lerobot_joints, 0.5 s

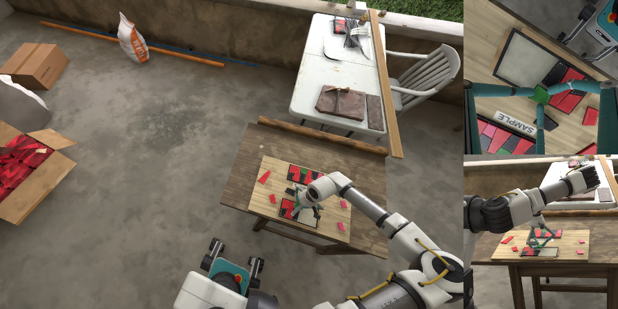R joints 112 49 -123 103 -87 66 136, 522 -205 11, -1 0 -100, -8 100 0, 29, tips 0 -19 166, 19 10 168, -20 10 167. Torso joints 222. Base. Camera 184 17 1024, 43 18 -89, 39 -92 -1
{"j1.pos": 112.0, "j2.pos": 48.7, "j3.pos": -122.8, "j4.pos": 102.5, "j5.pos": -86.8, "j6.pos": 65.8, "j7.pos": 136.1, "grip.pos": 17, "thumb_x.pos": 0.0, "thumb_y.pos": -19.0, "thumb_z.pos": 165.9, "index_x.pos": 18.7, "index_y.pos": 10.1, "index_z.pos": 167.5, "middle_x.pos": -19.8, "middle_y.pos": 10.4, "middle_z.pos": 167.4, "t1.pos": 222.0, "forward.pos": 0.0, "left.pos": 0.0, "turn_left.pos": 0.0}

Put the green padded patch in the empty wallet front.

{"j1.pos": 111.6, "j2.pos": 48.5, "j3.pos": -122.6, "j4.pos": 102.6, "j5.pos": -87.2, "j6.pos": 65.4, "j7.pos": 140.4, "grip.pos": 8, "thumb_x.pos": 0.0, "thumb_y.pos": -14.9, "thumb_z.pos": 164.0, "index_x.pos": 10.2, "index_y.pos": 6.6, "index_z.pos": 163.3, "middle_x.pos": -10.7, "middle_y.pos": 7.0, "middle_z.pos": 163.5, "t1.pos": 222.0, "forward.pos": 0.1, "left.pos": -0.2, "turn_left.pos": 0.0}
